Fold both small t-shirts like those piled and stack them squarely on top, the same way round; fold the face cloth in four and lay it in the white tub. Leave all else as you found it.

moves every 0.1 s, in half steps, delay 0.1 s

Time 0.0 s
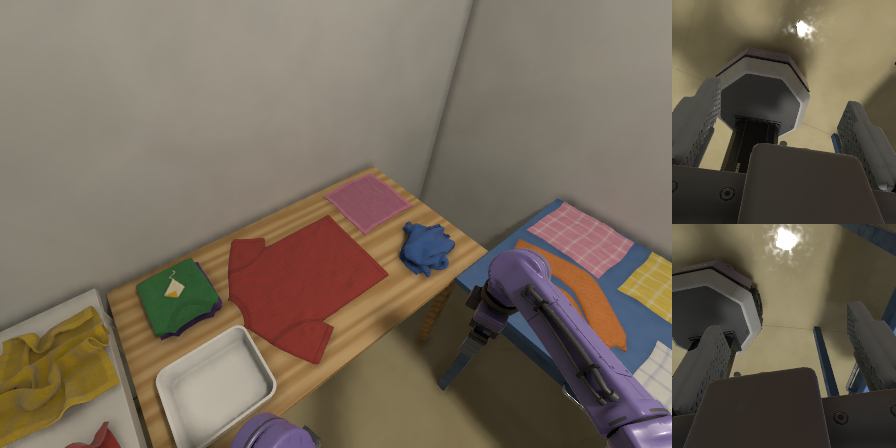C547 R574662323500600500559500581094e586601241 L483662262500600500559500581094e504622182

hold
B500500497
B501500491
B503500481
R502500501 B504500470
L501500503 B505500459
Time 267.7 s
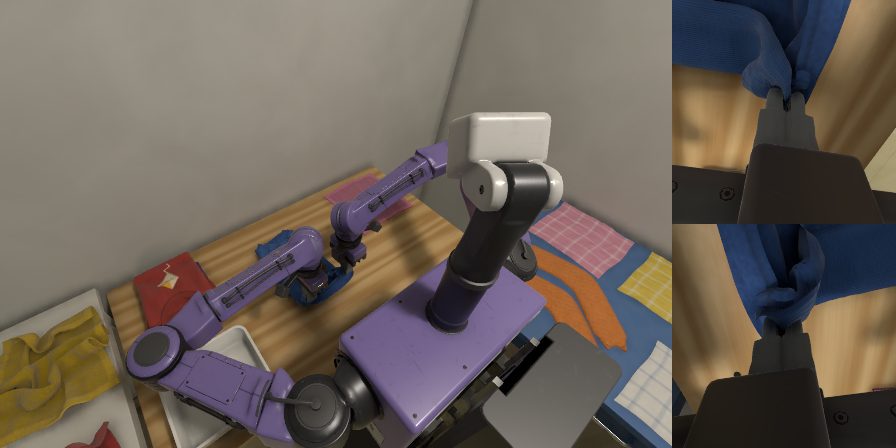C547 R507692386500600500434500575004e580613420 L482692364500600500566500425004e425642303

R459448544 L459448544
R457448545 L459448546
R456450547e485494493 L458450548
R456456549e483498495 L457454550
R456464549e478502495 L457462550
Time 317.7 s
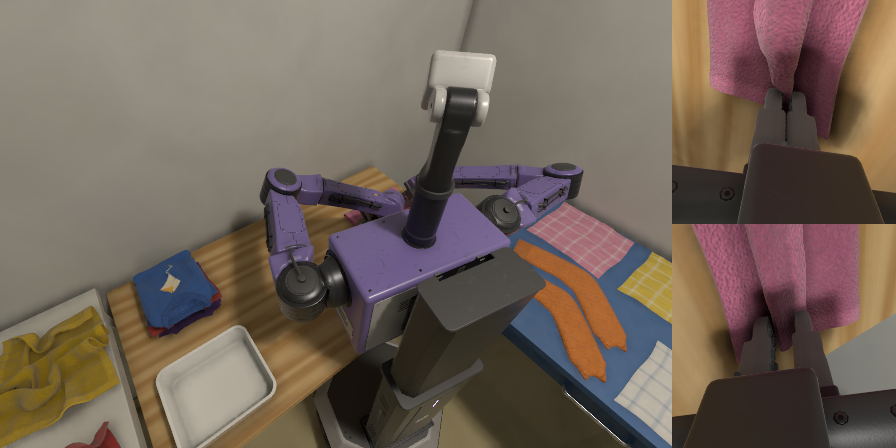C547 R566712480469586541448449568018e657642425 L523712446469586540552551432008e464635404

R504500495485500487500 L504500495487500488500
R507500492485500487500 L507500492485500487500
R508500488483500486500 L510500486483500486500
R512500483481500486500 L514500483481500486500
R515502479481500486500 L517502480481500486500e486518498
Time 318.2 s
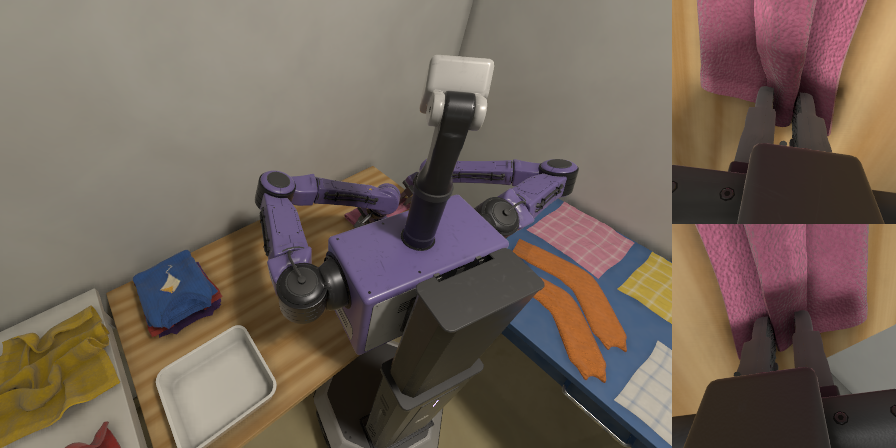C547 R567712479476591532445459573018e655641428 L524712445476591532556541427018e461636403

R517500478481500486500e493486510 L515502479481500486500
R517500478483500486500 L517502478483500486500
R518502476483500488500 L516502476485500489500
R518498476485500489500 L518498476485500489500
R518498476486500490500 L518496476485500489500
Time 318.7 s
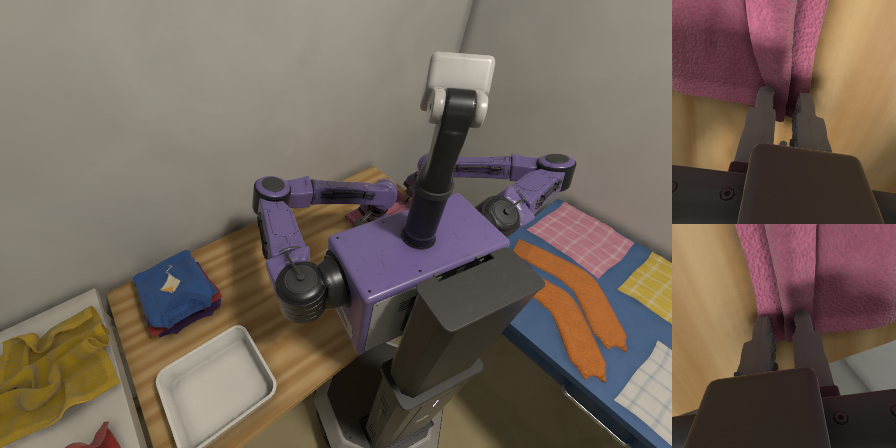C547 R570712474485597520441475577018e653639430 L528712441485597521559526423018e459640403

R515494479488500490500 L515496479486500490500
R512490483488500490504 L514490483488500490504
R510482486488500492500 L510482486490500493500
R508472488490500493500 L510472488492500493503
R507466492492500493500 L507466492491500495500
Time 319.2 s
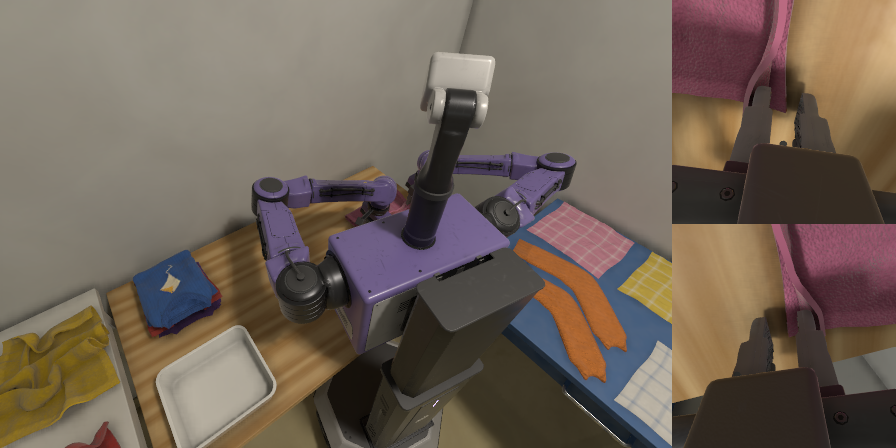C547 R573710470492599511440487579022e653638430 L531710436492599511560513421024e458640402

R504466493 L504466493493500496500
R503476497497500497500 L501474496
R501486498499500497503
R500496500498500499503
hold
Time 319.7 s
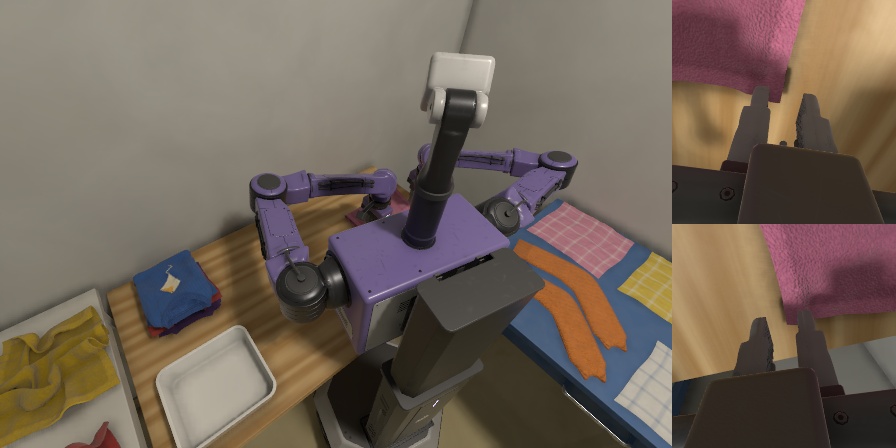C547 R574705469494600507440491579023e653637430 L532705435494600507560509421024e457637402

R500500500
hold
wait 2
R492492498500508500500 L491494495499492497503e490504497
R485486495498516499503e490488512 L480486490499484497504
R475478492499526497500e481486521 L467476486497474497500
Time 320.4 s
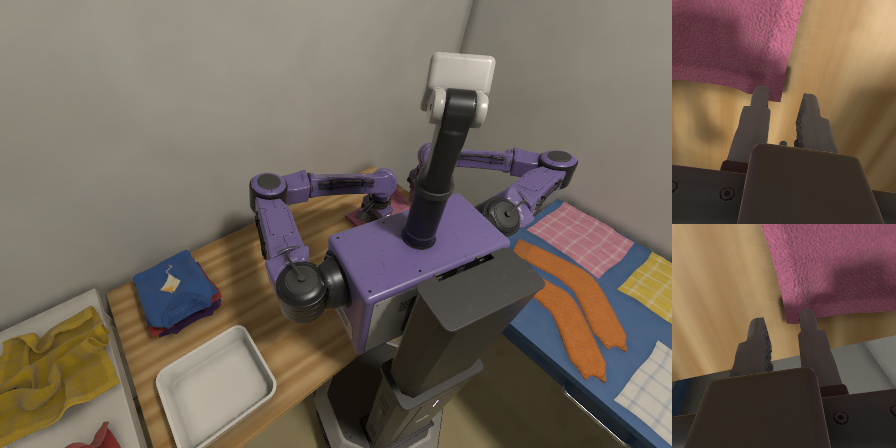C547 R574705469494600507440491580025e652636431 L532705435494600507561509421027e457637402

R470476489499532497500e478490523 L458474481497468497500
R464472487498538499500e473480525 L454470480497462497500
R460476486498540499504 L453472477497460497504
R456480486498540499500 L449476476497460497500
R453484483500540500500 L445480475499460497500
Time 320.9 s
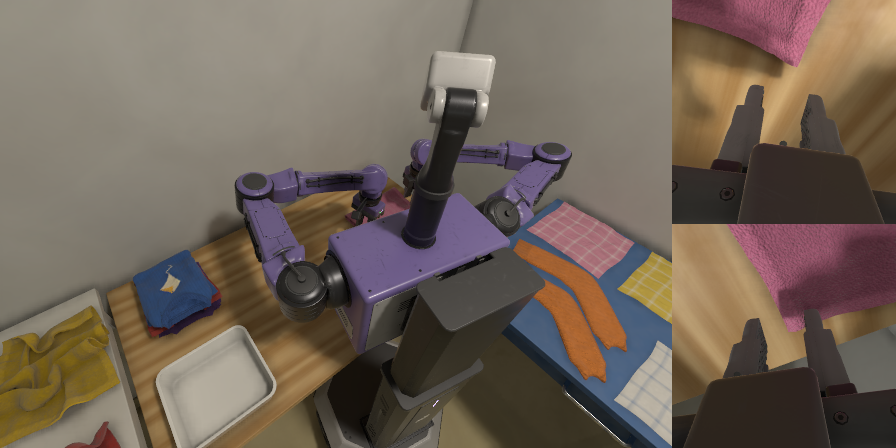C547 R567700467497600507462493592032e646631437 L523699431496600504579506439032e447632397

R447488482500542500500 L441482474499460497500
R444490479500542500503 L440484471499458497505
R438490477500544500500 L437484472499456497500e446478452
R436490478502544501500 L435486472499456497500e448484451
R434492477502546501500 L437488472499456497500e451486449
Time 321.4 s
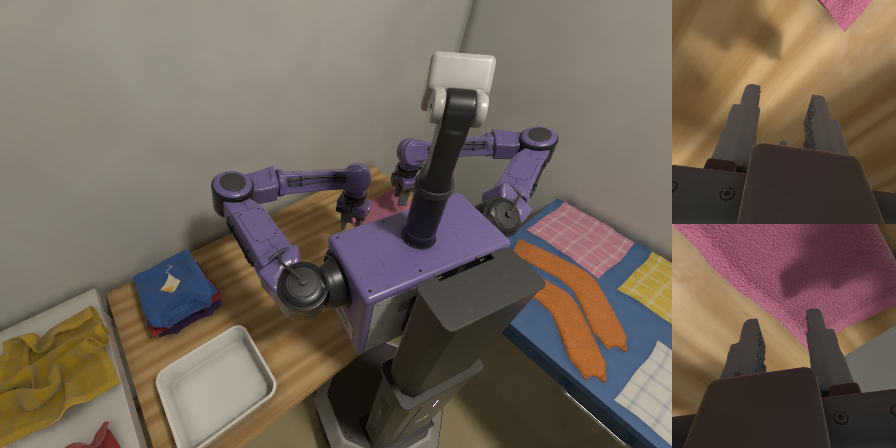C547 R556697463500600507492493599035e635623444 L510695426497600502594503465037e436626387

R434494477502546501503 L439490475498456499505e456484451
R438496477502544501500 L444492477498458499500e460486452
R441498475502544501500 L451494481498458499500e465486456
R444500477502544501500 L457496485499460497500e473490460
R446504477502544501500 L462498486499460497500e476488463
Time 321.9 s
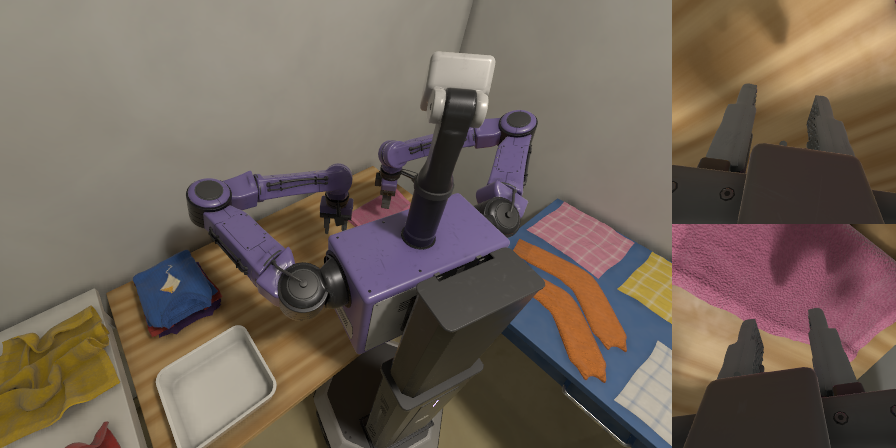C547 R544696459502600508520491597038e623617448 L499694421498600501600502492042e429624379

R448508480502546501500 L464498489501460498500e479492466
R448512478502546501504 L466498489500460500503e480492469
R450518478502546501500 L468498490500460500500e482494469
R452522479503544499500 L468498490500460500500e484494470
R456526480503542499500 L469498491500460500500e484494470
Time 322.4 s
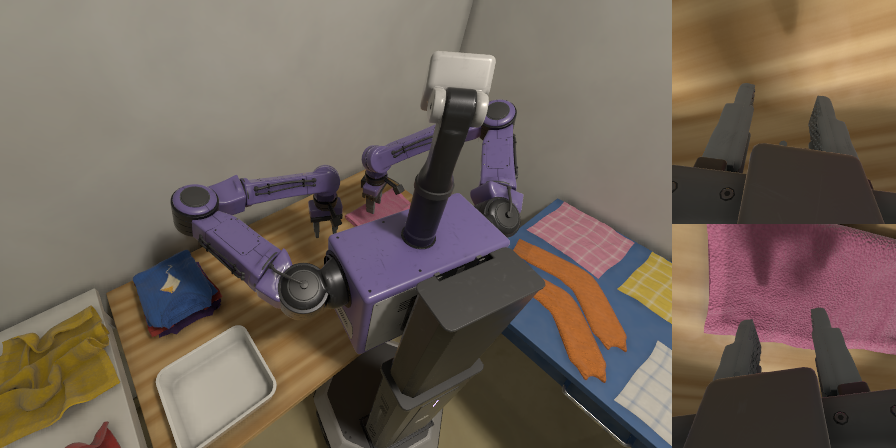C547 R533698454505599509551490586042e608611451 L492693419499600500598501521045e424622372

R460526481503540499500 L471498491500462500500
R465528485502534501500 L473498492501464498500
R471528487502530501503e453506502 L476498495501466498504
R476530490500524500500e463512505 L478500495500470500500
R481534492500518500500 L484500497500474500500
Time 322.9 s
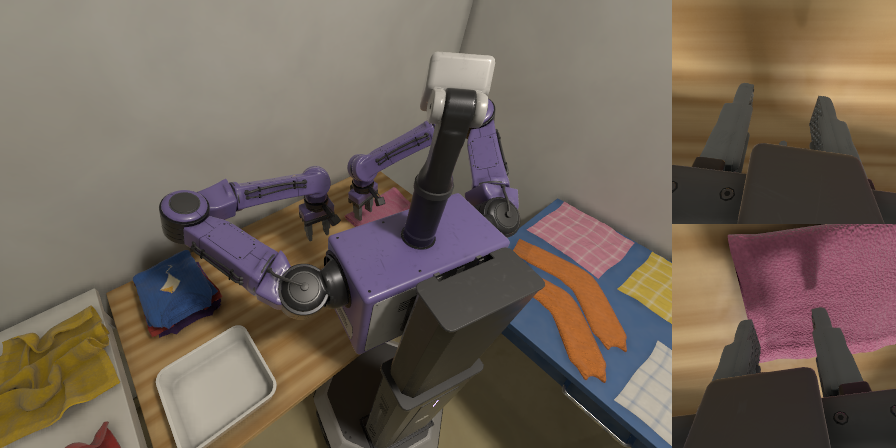C547 R525703451509599508572488568045e594610451 L486693417500600500588500547049e421621366

R487536494500514500500 L488500498500478500500
R491538495500510500500 L492500498500482500500
R495536496
R498532499
R500528500 L498500499
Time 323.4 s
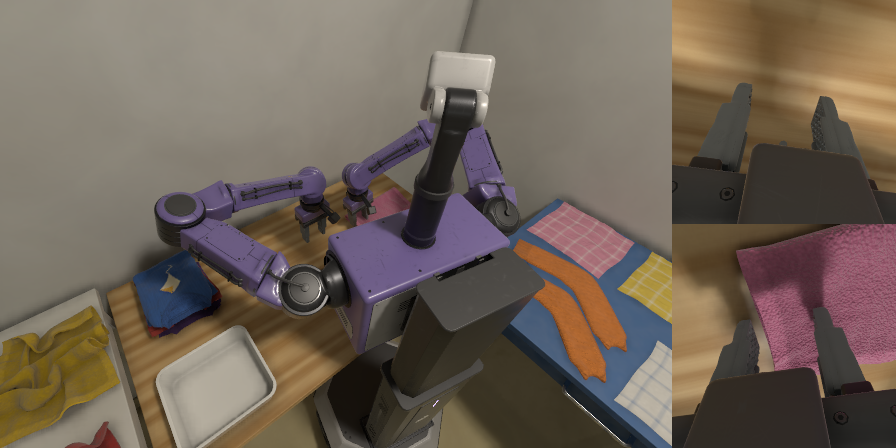C547 R522711449510599507579488560045e587614452 L483693417500600500580500560049e421620364

R502522501
R501512503
R503506503502500501494e507508504
R505504504e507508504
R506504506500500500488e510506503
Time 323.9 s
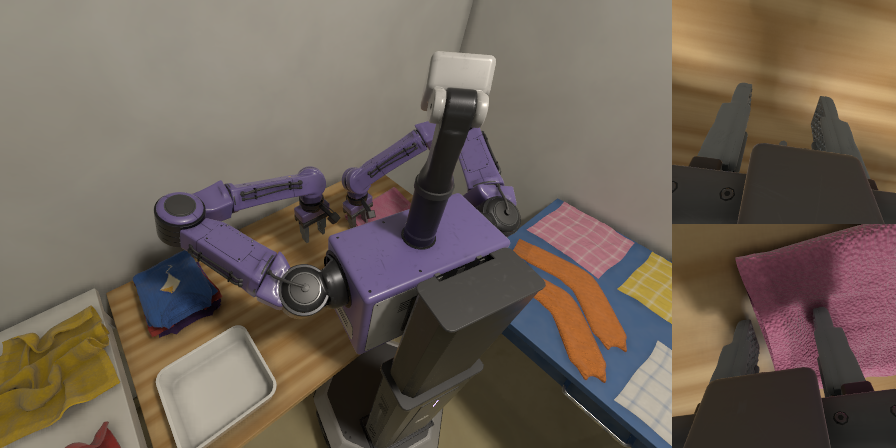C547 R522714449510599507579488560045e587615453 L483693416500600500580500560049e420620364

hold
R508504507500500500482
R508502507
R507502504500500500490
R507502504
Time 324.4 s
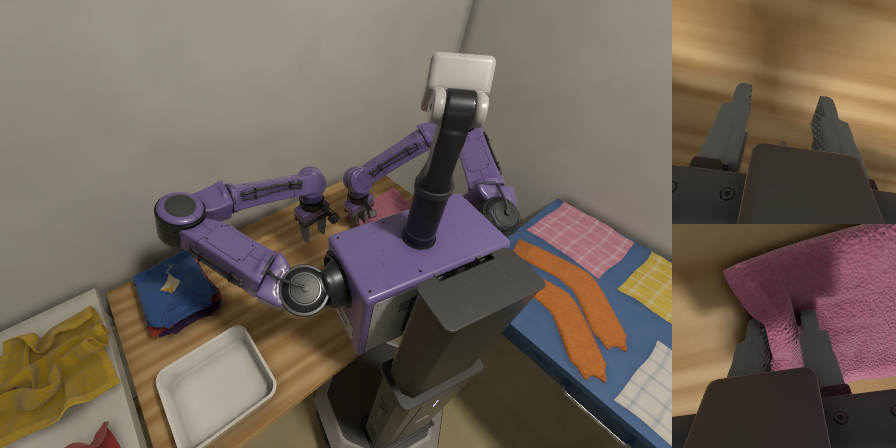C547 R523714450509599508579488560027e588615453 L483693416500600500580500560049e420620363

R505502504500500500497
R507502504
R507502504500500500494
R507502504
R505504504498500499496
